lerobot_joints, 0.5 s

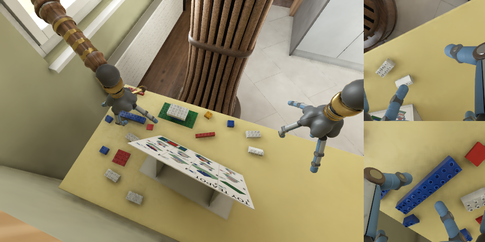R joints 64 80 -129 119 59 -63 66, 478 -307 735, 0 0 -100, 100 2 0, 68, tips 0 -44 178, 146 0 158, 0 44 179, -143 0 160. L joints 87 99 -134 135 63 -53 -16, 358 449 828, 0 0 -100, -35 94 0, 106, tips 0 62 179, 146 0 158, 0 -63 179, -146 0 157. Torso joints 352. Base. Camera 785 94 1493, -43 -16 -89, -35 94 0
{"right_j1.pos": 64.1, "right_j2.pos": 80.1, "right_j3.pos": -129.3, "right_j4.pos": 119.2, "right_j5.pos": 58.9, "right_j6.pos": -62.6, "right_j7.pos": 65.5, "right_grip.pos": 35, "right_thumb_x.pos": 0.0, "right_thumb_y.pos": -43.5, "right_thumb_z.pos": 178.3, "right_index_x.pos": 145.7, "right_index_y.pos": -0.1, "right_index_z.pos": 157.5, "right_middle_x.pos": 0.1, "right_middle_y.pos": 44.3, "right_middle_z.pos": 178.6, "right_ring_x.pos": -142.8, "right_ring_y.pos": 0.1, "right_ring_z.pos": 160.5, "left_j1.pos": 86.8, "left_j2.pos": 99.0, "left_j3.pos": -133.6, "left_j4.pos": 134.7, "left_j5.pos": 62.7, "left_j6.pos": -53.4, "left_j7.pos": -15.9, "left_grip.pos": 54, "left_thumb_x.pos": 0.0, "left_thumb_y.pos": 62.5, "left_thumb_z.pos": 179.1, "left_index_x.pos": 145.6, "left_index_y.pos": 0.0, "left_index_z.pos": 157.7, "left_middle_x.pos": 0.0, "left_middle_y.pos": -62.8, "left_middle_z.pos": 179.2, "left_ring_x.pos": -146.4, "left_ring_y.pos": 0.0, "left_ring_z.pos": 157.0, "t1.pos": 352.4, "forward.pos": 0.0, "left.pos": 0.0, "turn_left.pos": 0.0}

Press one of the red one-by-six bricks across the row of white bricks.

{"right_j1.pos": 64.0, "right_j2.pos": 79.3, "right_j3.pos": -129.9, "right_j4.pos": 118.1, "right_j5.pos": 58.4, "right_j6.pos": -61.7, "right_j7.pos": 65.1, "right_grip.pos": 14, "right_thumb_x.pos": 0.0, "right_thumb_y.pos": -22.0, "right_thumb_z.pos": 178.4, "right_index_x.pos": 146.0, "right_index_y.pos": -0.1, "right_index_z.pos": 157.1, "right_middle_x.pos": 0.0, "right_middle_y.pos": 22.5, "right_middle_z.pos": 178.8, "right_ring_x.pos": -145.5, "right_ring_y.pos": 0.1, "right_ring_z.pos": 157.8, "left_j1.pos": 86.8, "left_j2.pos": 99.0, "left_j3.pos": -133.7, "left_j4.pos": 134.7, "left_j5.pos": 62.6, "left_j6.pos": -53.4, "left_j7.pos": -15.8, "left_grip.pos": 54, "left_thumb_x.pos": 0.0, "left_thumb_y.pos": 62.6, "left_thumb_z.pos": 179.1, "left_index_x.pos": 145.7, "left_index_y.pos": 0.0, "left_index_z.pos": 157.6, "left_middle_x.pos": 0.0, "left_middle_y.pos": -62.9, "left_middle_z.pos": 179.1, "left_ring_x.pos": -146.7, "left_ring_y.pos": 0.0, "left_ring_z.pos": 156.7, "t1.pos": 353.0, "forward.pos": -0.1, "left.pos": -0.1, "turn_left.pos": 0.0}
